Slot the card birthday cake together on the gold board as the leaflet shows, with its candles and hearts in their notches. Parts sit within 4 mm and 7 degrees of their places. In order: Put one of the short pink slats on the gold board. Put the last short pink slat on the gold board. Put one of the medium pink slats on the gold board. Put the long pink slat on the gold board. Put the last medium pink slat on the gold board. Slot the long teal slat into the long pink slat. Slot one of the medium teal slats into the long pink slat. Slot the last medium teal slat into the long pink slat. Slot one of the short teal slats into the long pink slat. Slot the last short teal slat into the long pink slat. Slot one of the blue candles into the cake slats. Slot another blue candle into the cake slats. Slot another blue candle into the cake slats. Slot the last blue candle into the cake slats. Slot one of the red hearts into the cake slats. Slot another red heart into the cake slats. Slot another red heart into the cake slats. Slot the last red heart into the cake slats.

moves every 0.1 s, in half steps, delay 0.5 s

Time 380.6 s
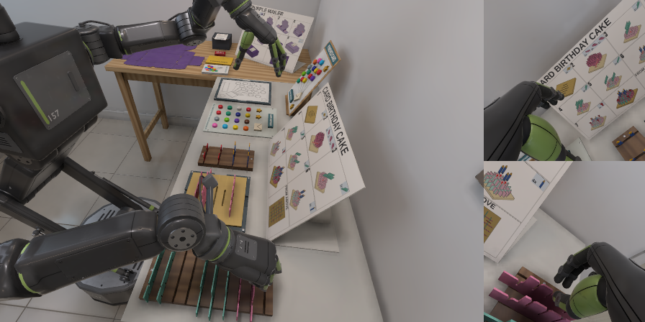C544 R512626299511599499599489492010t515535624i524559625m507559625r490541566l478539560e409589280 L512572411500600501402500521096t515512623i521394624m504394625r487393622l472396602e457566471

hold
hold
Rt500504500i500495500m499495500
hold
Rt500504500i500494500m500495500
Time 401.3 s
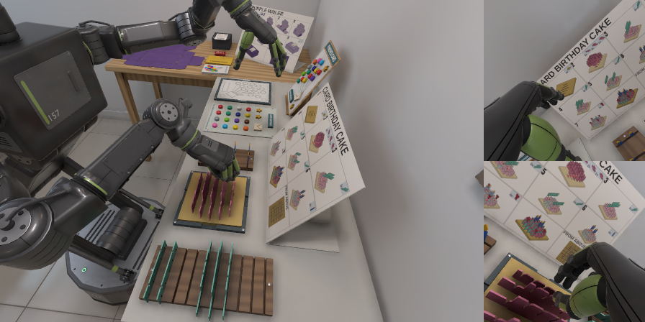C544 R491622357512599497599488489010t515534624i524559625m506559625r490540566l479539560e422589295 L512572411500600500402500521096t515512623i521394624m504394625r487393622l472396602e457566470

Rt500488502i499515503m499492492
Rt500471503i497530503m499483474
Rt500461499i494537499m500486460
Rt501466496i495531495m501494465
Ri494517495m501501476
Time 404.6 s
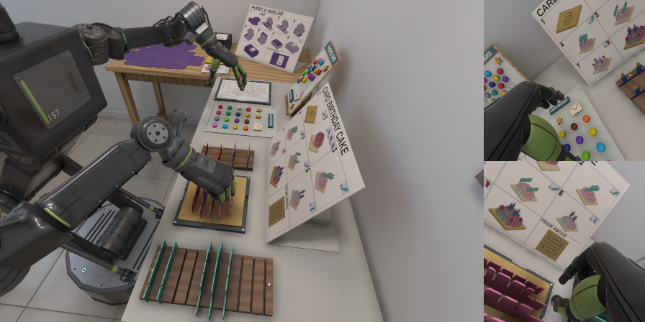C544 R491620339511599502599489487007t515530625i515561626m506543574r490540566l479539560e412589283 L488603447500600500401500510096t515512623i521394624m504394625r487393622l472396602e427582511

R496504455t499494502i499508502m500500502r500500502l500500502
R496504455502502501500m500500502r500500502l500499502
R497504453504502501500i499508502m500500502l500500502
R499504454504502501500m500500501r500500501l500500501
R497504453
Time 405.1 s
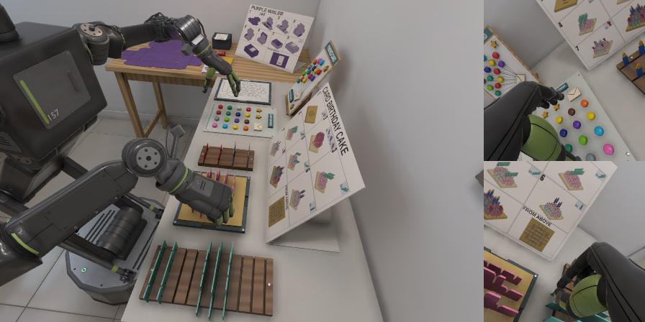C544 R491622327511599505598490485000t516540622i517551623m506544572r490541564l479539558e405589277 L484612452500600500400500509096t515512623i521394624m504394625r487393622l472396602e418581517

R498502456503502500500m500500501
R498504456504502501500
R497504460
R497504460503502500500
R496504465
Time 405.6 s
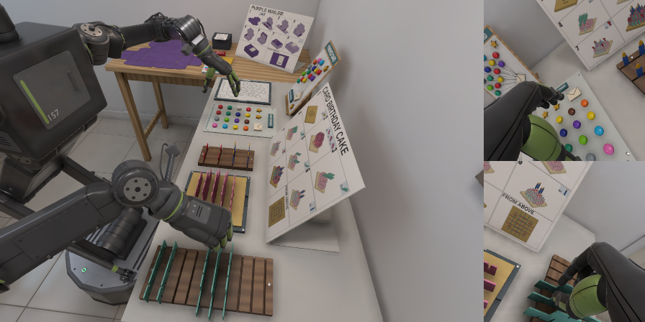C544 R490624314510599508598492483002t515534624i516559625m506544573r490540565l478539559e398589272 L484612452500600500400500509096t515512623i521394624m504394625r487393622l472396602e418581517

R498504469502502501500
R499506482
R498510489
R498512493
R498510493
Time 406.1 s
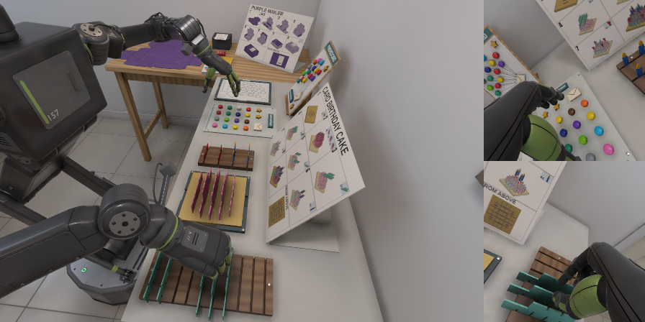C544 R490625303510599511598493481002t515534624i516560625m506544574r490540566l478539559e393589269 L484612452500600500400500509096t515512623i521394624m504394625r487393622l472396602e418581517

R496504495
hold
hold
hold
R500498500
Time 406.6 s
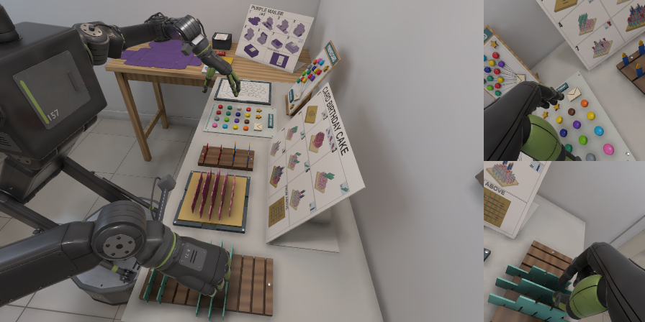C544 R490628298509599512598493480002t515534624i516560625m506544574r490540566l478539559e391589269 L484612452500600500400500509096t515512623i521394624m504394625r487393622l472396602e418581517

hold
L497496500
hold
hold
R497498500
hold
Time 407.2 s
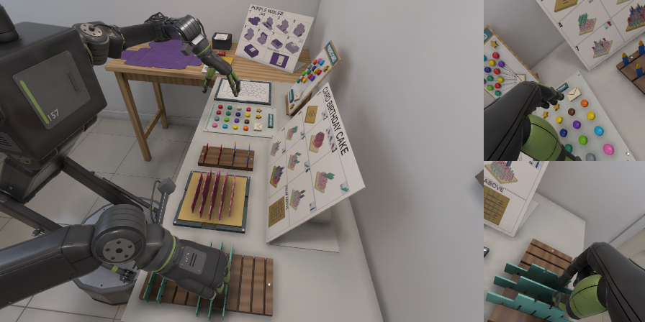C544 R490629297509599512598493480002t515534624i516560625m506544574r490540566l478539559e390590268 L484612452500600500400500509096t515512623i521394624m504394625r487393622l472396602e418581517

R497500500
R497510500503500500500
R497520500
R497522500
R497520500
R497510500
R499502502
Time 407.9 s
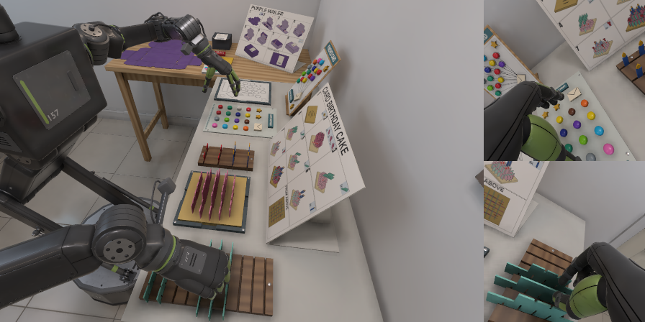C544 R490629298509599512598493480002t515534624i516560625m506544574r490540566l478539559e390590268 L484612452500600500400500509096t515512623i521394624m504394625r487393622l472396602e418581517

hold
R498498499t500504500i500497500
hold
Rt500504500i500496500
Rt500504500i500496500
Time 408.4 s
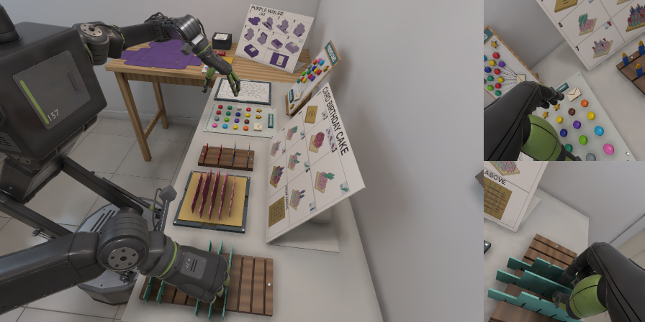C544 R490634298509599513598493480002t515534624i516560625m506544574r490540566l478539559e390592269 L484612452500600500400500509096t515512623i521394624m504394625r487393622l472396602e418581517

Rt500504500
Rt500504500i501495500
Rt500501499i500498499
Rt500505498i501494498m500500498r500500498l501500498
Rt501505498m500500497r500500497
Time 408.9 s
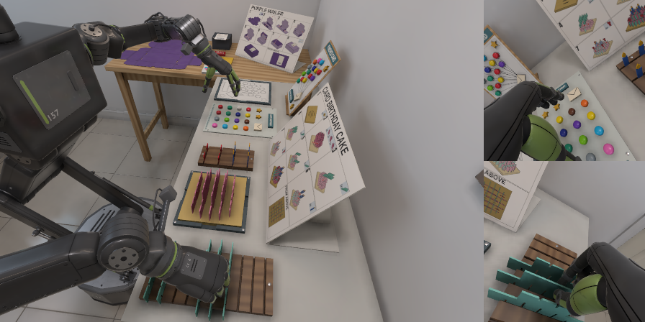C544 R490634298509599513598493480000t515538624i516557625m506544574r490540566l478539559e390592269 L484612452500600500400500509096t515512623i521394624m504394625r487393622l472396602e418581517

Rt501507498i501494498m500500497l501500497
Rm500500497r500500497
Rm500500497r500500497l500500498
Rm500500497l500501498
hold
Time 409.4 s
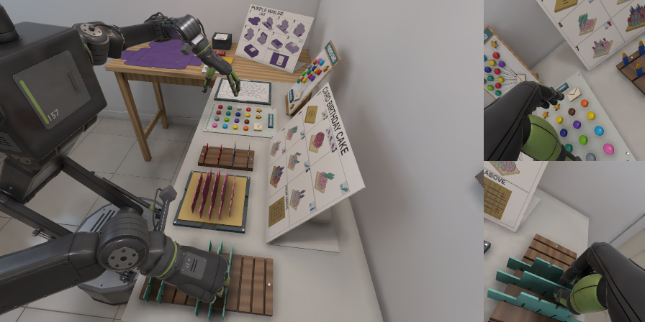C544 R490634298509599513598493480000t515540624i516554625m506544573r490540565l479539558e390592269 L484612452500600500400500509096t515512623i521394624m504394625r487393622l472396602e418581517

Rt501506498m500500498r499501498l500501499
hold
hold
R497484500
R499466502500502500500
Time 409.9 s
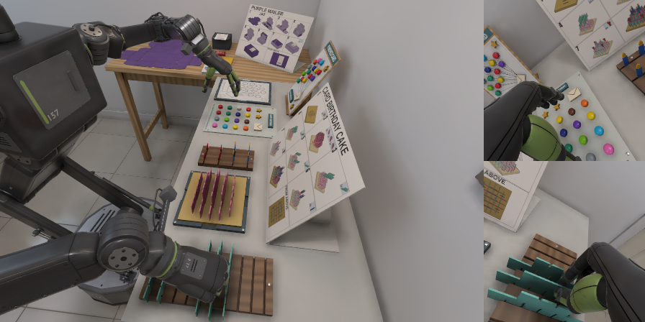C544 R490634298509599513598493480000t515540624i516554625m506544568r491540560l479540555e390592269 L484612452500600500400500509096t515512623i521394624m504394625r487393622l472396602e418581517

R498446506500506500500
R497436515502510501500
R494436528501520498500
R492448541501530498500
R491464550500536500500
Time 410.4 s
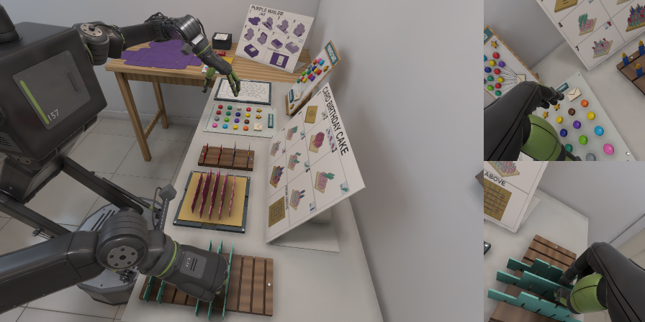C544 R490633298509599513598494480000t515540624i516554625m506544567r490541559l479540554e390591269 L484612452500600500400500509096t515512623i521394624m504394625r487393622l472396602e418581517

R492476551502536501500
R491486550502536501500
R491488550500536500500
R491490550501536498500
R491490550501536498500
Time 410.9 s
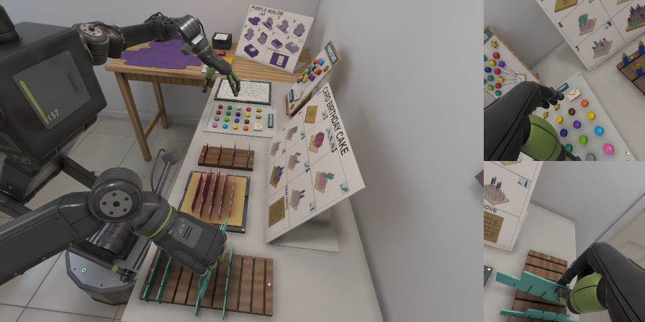C544 R489617305512599512592493462000t515540624i516554625m506544567r490541559l479540554e394587270 L484612452500600500400500509096t515512623i521394624m504394625r487393622l472396602e418581517

R491488550502536501500e554488545
R491488550502536501500e553476546
R492490548500536500500e548472545
R490490547500536500500e546472549
R491490550502536501500e545464553
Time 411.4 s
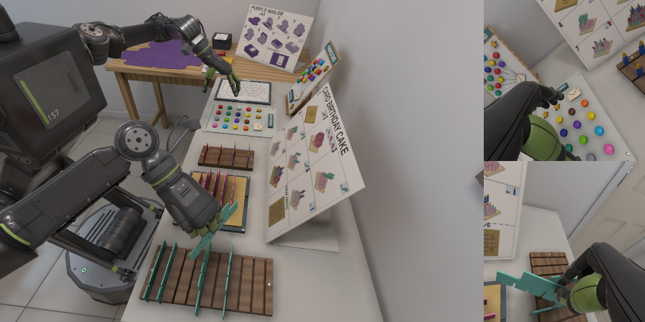C544 R487614318516598507574493433000t515540624i516554625m506544567r490541559l479540554e406586277 L484612452500600500400500509096t515512623i521394624m504394625r487393622l472396602e418581517

R491490550503534500500e543448554
R491490550503534500500e534430555
R491488550500536500500e533424564 Le499494502
R489490549500536500500e530434571
R490488547503536500500e524444572
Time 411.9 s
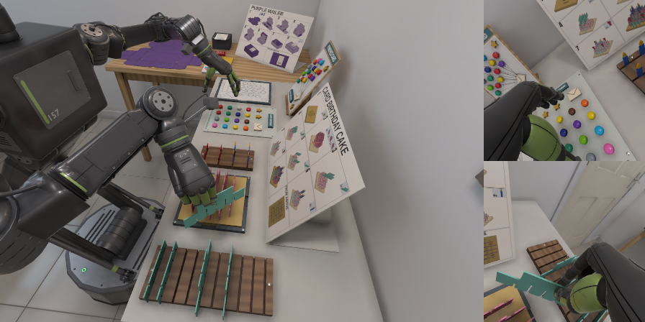C544 R485612330518598502549493413000t515540624i516554625m506544567r490541559l479540554e420581290 L484612452500600500400500509096t515512623i521394624m504394625r487393622l472396602e418581517

R490490547503536500500e518450573
R492490548502536501500e515454578
R491492546500534500500e511468573
R490496540500530500500e507476565
R494510525502520501500e504486545
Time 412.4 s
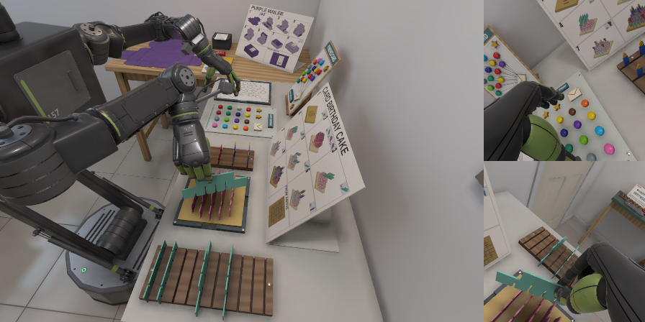C544 R483610344519598496517493402000t515540624i516554625m506544567r490541559l479540554e430564307 L484611452500600500400500509096t515512623i521394624m504394625r487393622l472396602e417580517

R496520512502510501500e501492528
R498516503e499496512
hold
hold
hold
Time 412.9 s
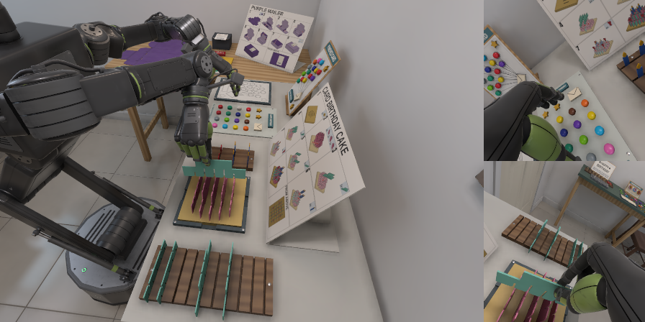C544 R481608357517598491482494402000t515540624i516554625m506544567r490541559l479540554e433553326 L484612453500600500400500509096t515512623i521394624m504394625r487393622l472396602e418581517

R496502495497500500500
R496508492494502501500e505516504
R496512495e506520502
R497516498
R497518498
R497520498e506524499
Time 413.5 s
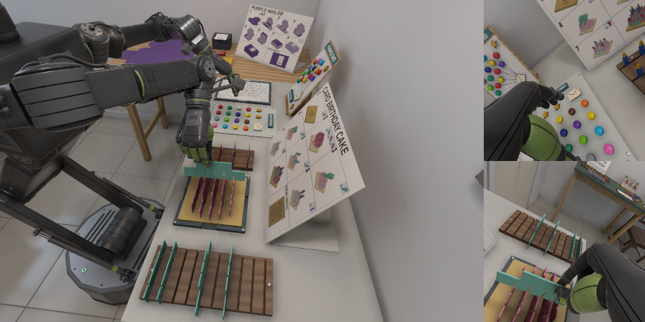C544 R481611358517598491480494402000t515540624i516554625m506544567r490541559l479540554e434552330 L484612452500600500400500509096t515512623i521394624m504394625r487393622l472396602e418581517

R498524499
R498528499
R498530499
R497530498e504528498
R496530499e506532502
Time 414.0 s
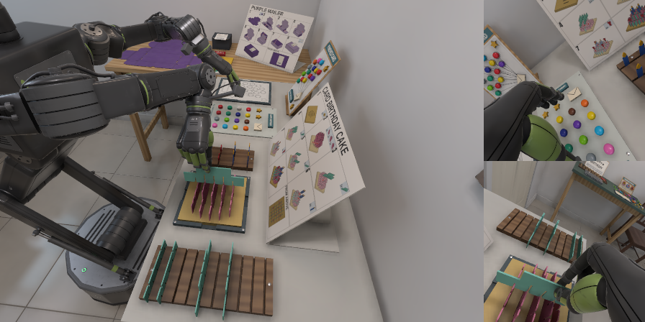C544 R481616357516598488479492403000t515540624i516554625m506544567r490541559l479540554e435555330 L484612452500600500400500509096t515512623i521394624m504394625r487393622l472396602e418580517

R497528498e504530501
R498522499e503524502
R498516499
R496512499
R497512498
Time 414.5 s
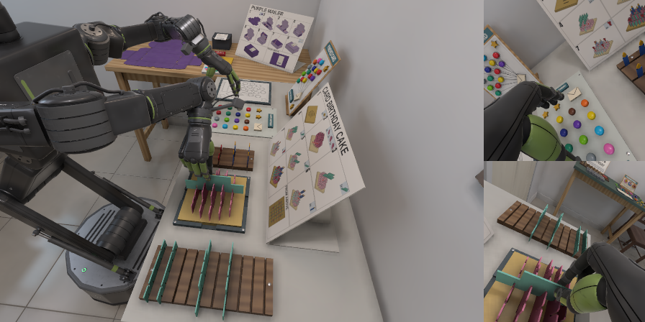C544 R481624357516598488479492403000t515540624i516554625m506544567r490541559l479540554e436562329 L484612452500600500400500509096t515512623i521394624m504394625r487393622l472396602e418581517

hold
hold
hold
hold
hold
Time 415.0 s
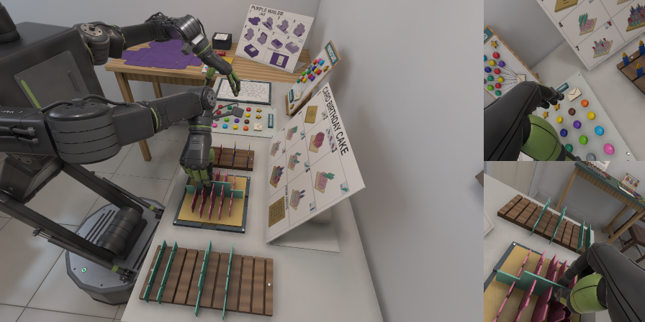C544 R481630357516598488479492403000t515540624i516554625m506544567r490541559l479540554e437568329 L484612452500600500400500509096t515512623i521394624m504394625r487393622l472396602e418581517

hold
hold
hold
hold
hold
